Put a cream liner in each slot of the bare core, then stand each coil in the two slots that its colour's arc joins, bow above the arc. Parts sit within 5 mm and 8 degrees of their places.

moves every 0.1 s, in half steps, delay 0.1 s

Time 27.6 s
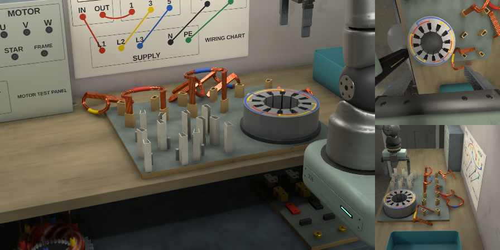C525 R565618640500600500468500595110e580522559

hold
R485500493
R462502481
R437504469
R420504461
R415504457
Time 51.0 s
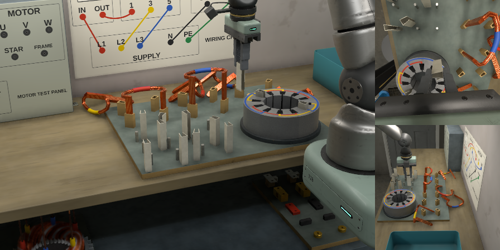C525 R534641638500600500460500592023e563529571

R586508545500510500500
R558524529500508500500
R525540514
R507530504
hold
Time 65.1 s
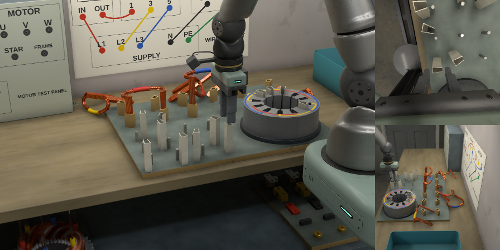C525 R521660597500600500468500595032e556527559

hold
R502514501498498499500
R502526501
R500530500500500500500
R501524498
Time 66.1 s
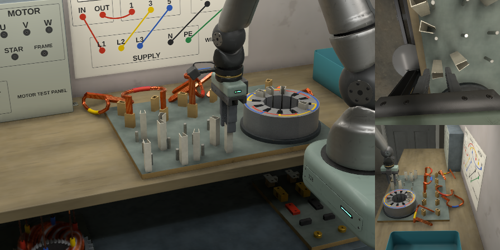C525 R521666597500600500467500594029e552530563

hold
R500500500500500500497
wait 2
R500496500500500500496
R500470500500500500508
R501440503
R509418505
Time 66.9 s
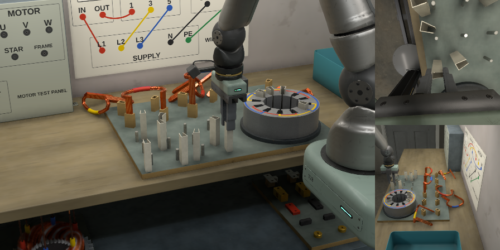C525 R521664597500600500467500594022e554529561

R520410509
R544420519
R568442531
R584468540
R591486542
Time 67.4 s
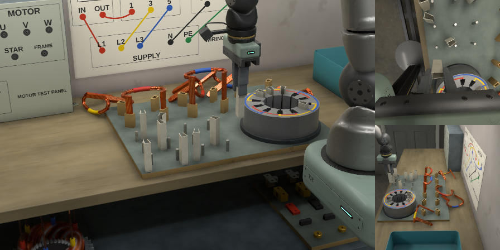C525 R530643601500600500467500594022e572522551

R595496544
R593500543
R592504541
R584510538
R555526524
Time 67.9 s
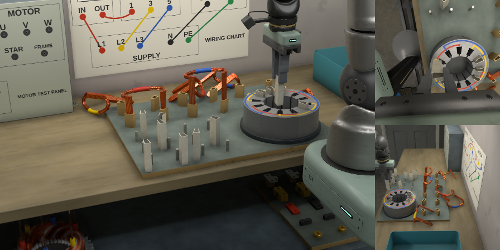C525 R558642614500600500467500594022e579521552

R523538512
R507528504
hold
hold
hold
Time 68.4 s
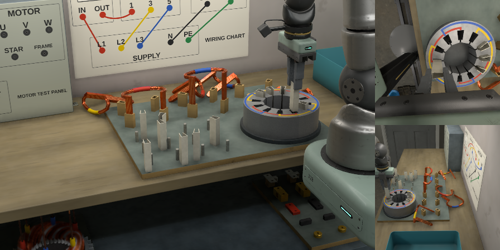C525 R564647617500600500467500594022e576522556

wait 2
R498502499
R498506499
R500512500
R500514500
R501512498
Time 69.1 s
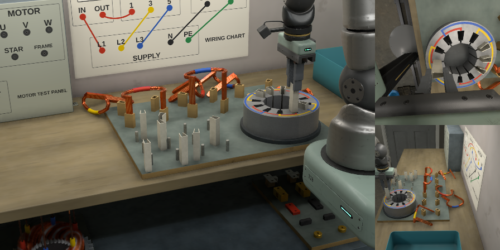C525 R563649617500600500467500594023e575523557

hold
hold
hold
R500500500
R500492500
R501490498
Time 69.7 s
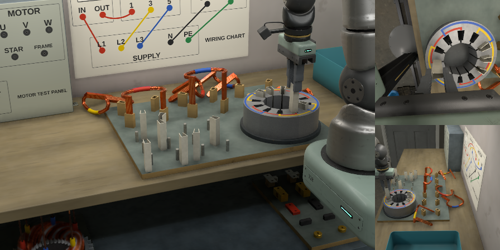C525 R563649617500600500467500594023e575523557

hold
hold
hold
R499502502501500498500
R499506502501500496500
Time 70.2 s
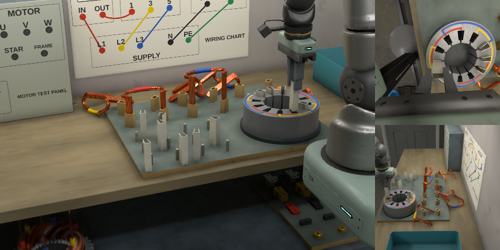C525 R563648616500600500467500594022e576522556

R499512502
R500514500
R501510498
hold
hold
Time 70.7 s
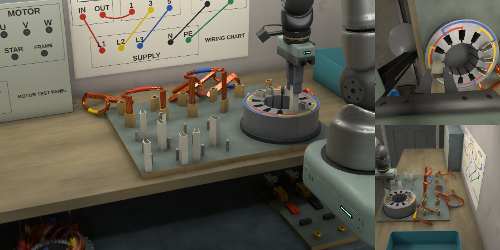C525 R563650616502600500467500594022e574523558

hold
R500500500500500500510
R500500500500500500506
hold
hold
R500490500
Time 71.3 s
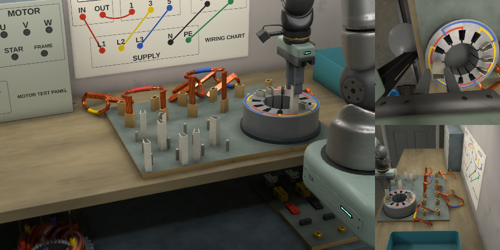C525 R563650616502600500467500594028e574523558

R499470502
R500466500
R500484500499500504500
hold
hold
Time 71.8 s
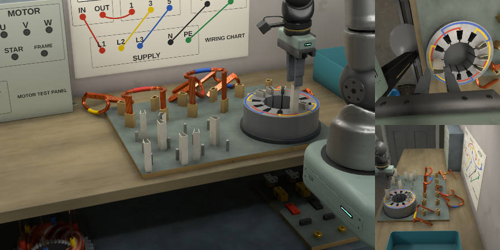C525 R563645617500600500467500594028e577522555

R500500500
R500500500500500500481
hold
hold
hold
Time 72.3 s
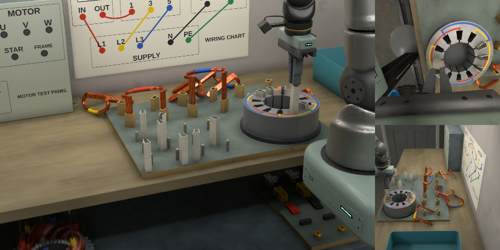C525 R563645617500600500467500594009e577522555

R500506500
R500536500
R500566500
R500572500
R503562499
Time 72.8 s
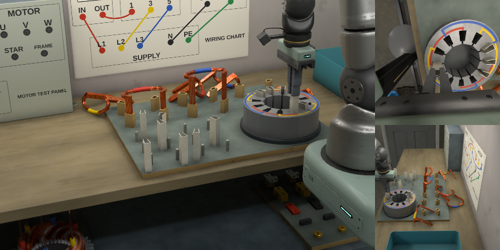C525 R563654617500600500467501594009e573524560

R502538501
R502516501
R500494500
R494478498500500500523
R465468484
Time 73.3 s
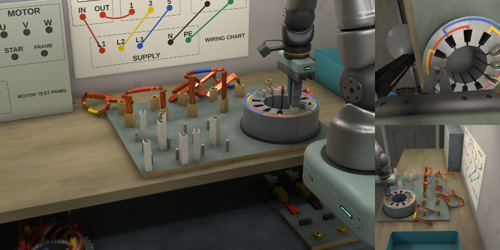C525 R563659617500600500467500594009e569526567

R435472468500498500500
R411486458500496500500
R404496454
R400502452500498500500
R398504452500496500500
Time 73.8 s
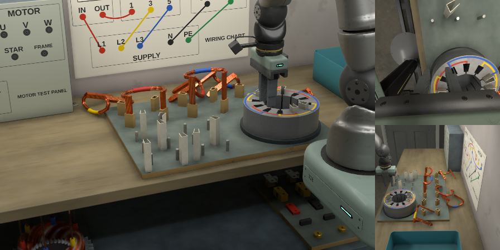C525 R543655607500600500466500594032e568524558

R398504452
R400502453499498502500
R400502453499498502500
R400504453500496500500
R400510453
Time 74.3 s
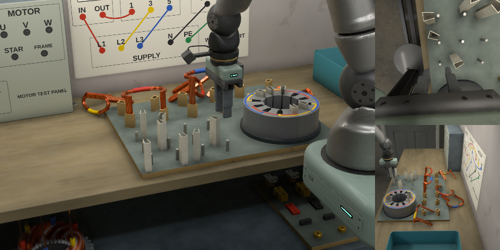C525 R512656592501600500462500593032e554527554

R404516454499498502500
R418520461497498501500
R438522469
R467514485500498500500
hold
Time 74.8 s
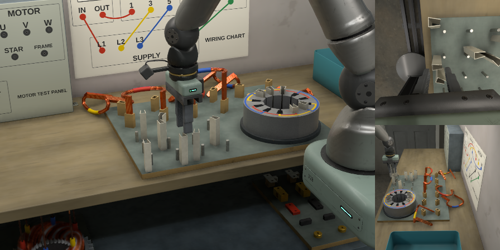C525 R493661583501600499461501592032e543532552

hold
hold
R500512500
R502524501
R502530501
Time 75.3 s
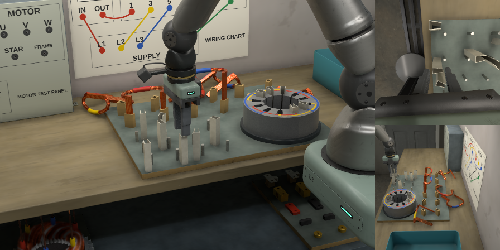C525 R493662583501600500461500592032e541533553

R500526500
R500514500
hold
hold
R500500500499500502490
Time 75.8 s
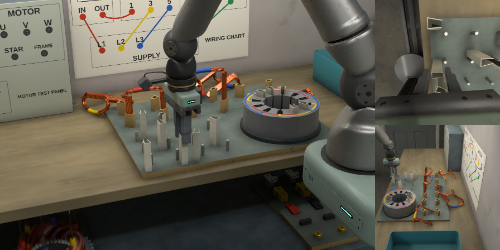C525 R493667583501600500461501592032e538535554

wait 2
R500500500500500500497
hold
R500500500500500500496
R500482500500500500508
R500452500
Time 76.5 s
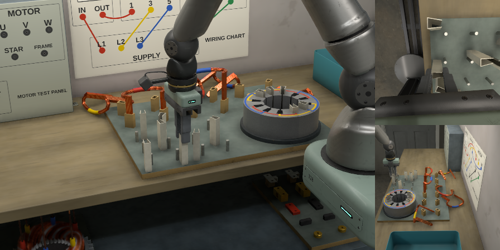C525 R493666583500600499461501592022e539534554

R500424500
R500404500
R516408509501506498500
R547432524501516498500
R572462538500522500500
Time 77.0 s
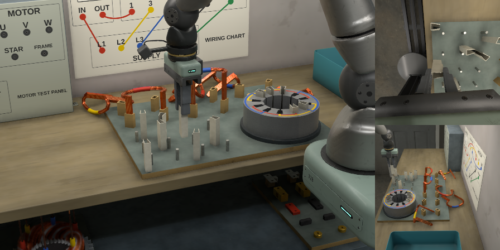C525 R495646584500600500462500593022e552527549

R588484546500526500500
R595496550500526500500
R596502553501526498500
R596502553501526498500
R595500552501526498500
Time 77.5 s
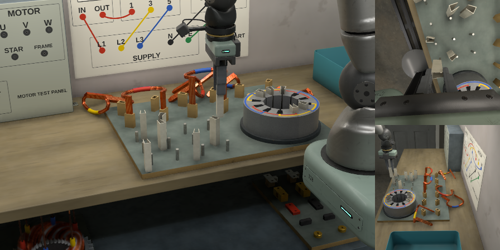C525 R518641596500600500485500599022e567523549

R596500553500526500500
R597500551500526500500
R595502550501524498500
R591504549501524498500
R571516540501520498500
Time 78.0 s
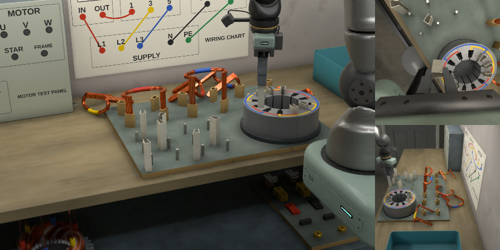C525 R544641610500600500509500600022e575522551

R541534522500510500500
R516536507500504500500
R505518504
hold
hold
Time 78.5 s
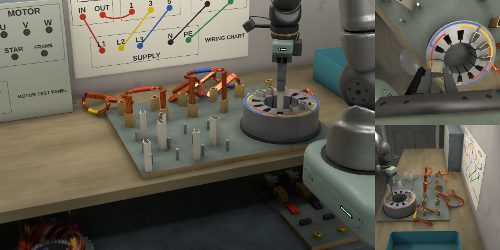C525 R555648616500600500519500598022e571523556

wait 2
R499502497
R499506497
R500512500
R502514501
R500510500
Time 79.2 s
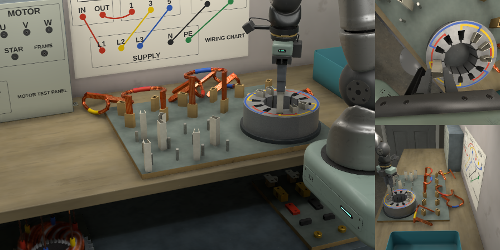C525 R555649616500600500519500598022e570523557

hold
hold
R500500500
R500500500502500501510
R500500500502500501506
R500500500500500500500
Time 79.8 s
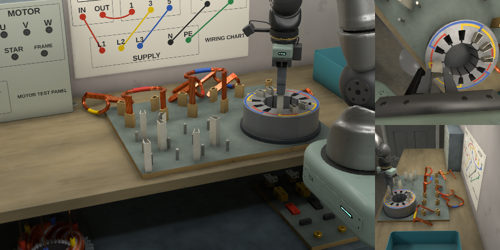C525 R555650616500600500519500598032e569523557

hold
R500496500
R500480500
R500466500
R500476500
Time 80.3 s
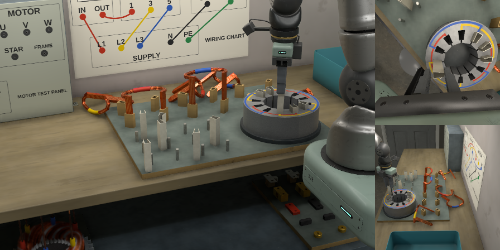C525 R555648616500600500519500598028e571523556

hold
hold
R500500500498500499481
hold
hold
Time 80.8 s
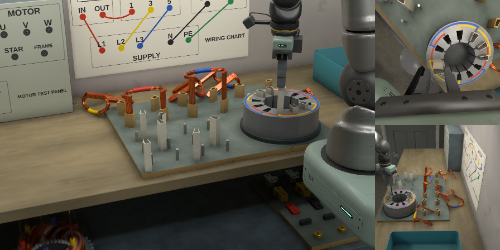C525 R555645616500600500519500598016e573522555

hold
R500506500
R500536500
R500566500
R500572500
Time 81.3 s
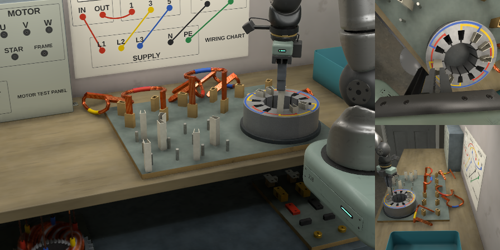C525 R555653616500600499519501598009e567524560

R502562501
R502540501
hold
R499510497
hold
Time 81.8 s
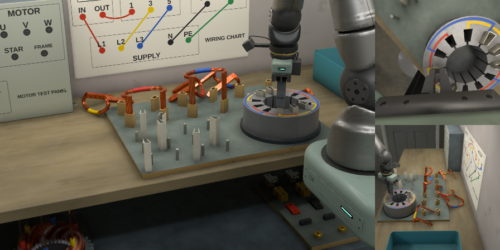C525 R555660616500600499519501598009e563527565

hold
hold
hold
R500484500
R496468499500500500523
R470466484500498500500
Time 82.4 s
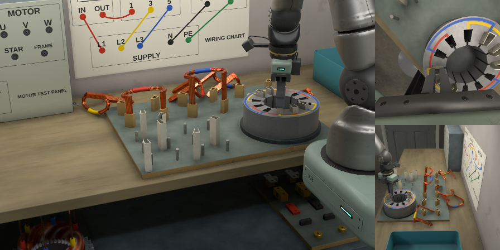C525 R555659616500600499519501598009e563526564

R440476470500494500500
R419490459500492500500
R412500454500494500500
R408506453500494500500
R408506453500492500500
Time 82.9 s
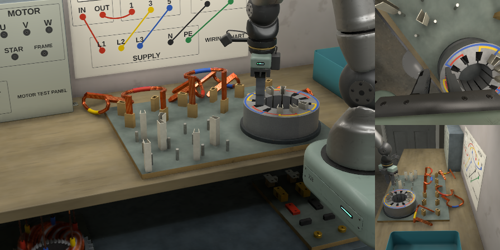C525 R539654607500600500514500599032e563525556

R408508453499492502500
R408508453499492502500
R410512454500492500500
R412518454500492500500
R428522462
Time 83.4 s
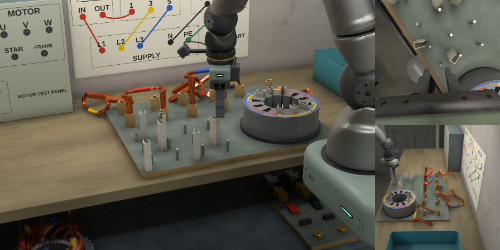C525 R513656595500600500507500600032e552527552

R446522472499496502500
R471514484
R491504495
hold
hold
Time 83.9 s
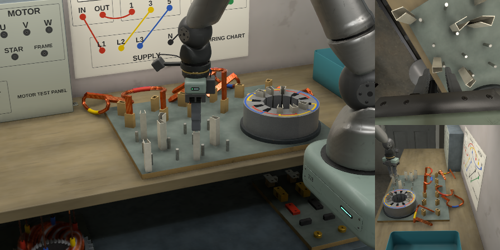C525 R501660588500600500504500600032e544531551

R501512503
R502524501
R500530500
R500526500
R500516500
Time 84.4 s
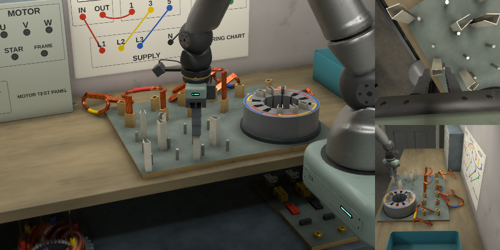C525 R501665588500600500504500600032e540533553

R500504500
hold
R500500500500500500490
R500500500
hold
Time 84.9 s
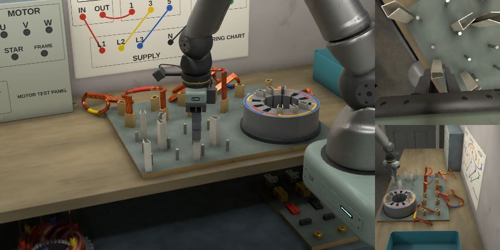C525 R501667588500600500504500600023e540533554

R500500500500500500497
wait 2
R500494500500500500496
R500470500500500500508
R502444501
R507422504501510498500
R513410511501520498500
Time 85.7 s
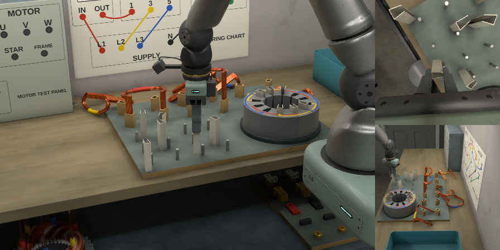C525 R502660588500600500504500600022e545531551

R536420524500526500500
R560440541500528500500
R574466551500530500500
R579486555500532500500
R583496556499532497500
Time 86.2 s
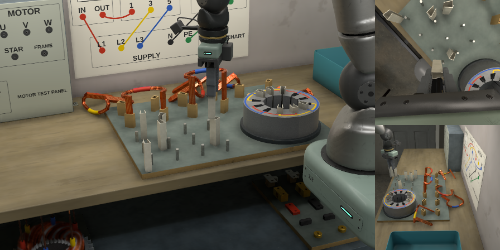C525 R514642597500600500528500596022e562524548

R584498557501530498500
R582500558500530500500
R583502556500530500500
R581504556501530498500
R572510549501528498500
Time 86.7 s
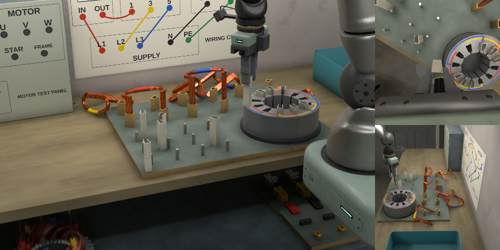C525 R536641612500600500554501584022e567523552

R546526532500516500500
R520538515500506500500
R507528504
hold
hold
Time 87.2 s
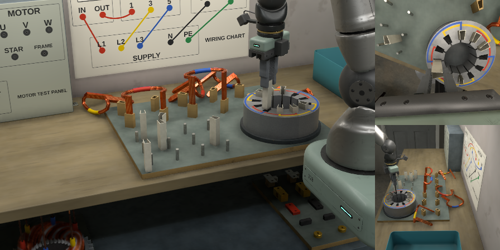C525 R547648620500600499565500576022e563525558

hold
hold
hold
R500502500502500501500
R500504500
R500510500
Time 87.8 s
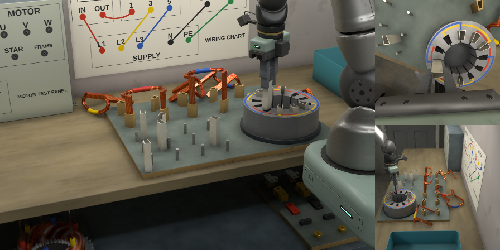C525 R547648620500600500565500576022e563525558

R499514502
R500510500
R500504500
hold
hold
R500500500501500498510
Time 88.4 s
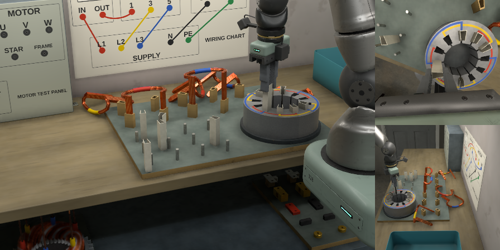C525 R547650620500600500565500576022e562526559

R500500500501500498506
R500496500
R502480501
R500466500
R500476500
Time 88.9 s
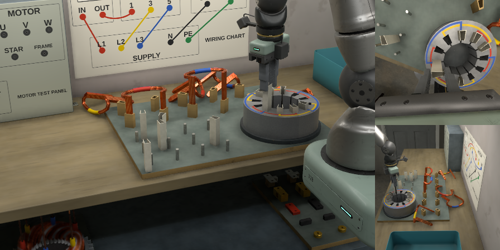C525 R548648620501600500565499576028e563525558

R498494499
hold
R500500500499500502481
hold
hold
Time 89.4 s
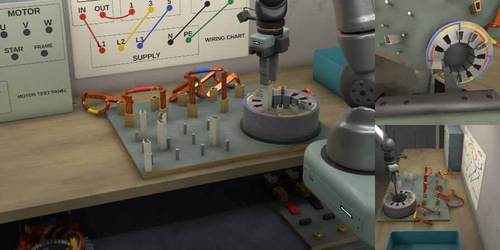C525 R547645620500600500565500576010e565524556

hold
R500506500
R500536500
R500564500
R500570500
